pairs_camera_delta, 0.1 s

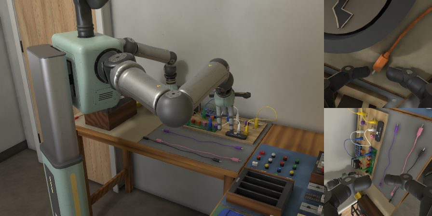R 261 -10 1406, 22 37 90, -8 93 -36, 16, tips 0 -18 129, 23 102 129, 0 16 131, -23 101 131. L 68 -9 2100, 9 95 31, 18 -32 93, 21, tips 0 21 129, 23 -103 129, 0 -18 131, -23 -100 132. Base. Camera 849, -3 -91 -40

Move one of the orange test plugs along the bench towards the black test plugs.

R: position x=+0 y=+0 z=+0 grip=+1 thumb thumb_x=+0 thumb_y=+0 thumb_z=+1 index index_x=+0 index_y=+0 index_z=+0 middle middle_x=+0 middle_y=+1 middle_z=+0 ring ring_x=+0 ring_y=+2 ring_z=-3 | L: position x=+1 y=+5 z=+2 thumb thumb_x=+0 thumb_y=+0 thumb_z=-1 index index_x=+0 index_y=+0 index_z=+0 middle middle_x=+0 middle_y=+0 middle_z=+0 ring ring_x=+0 ring_y=-3 ring_z=-3 | base forward=+0 left=+0 turn_left=+0.0
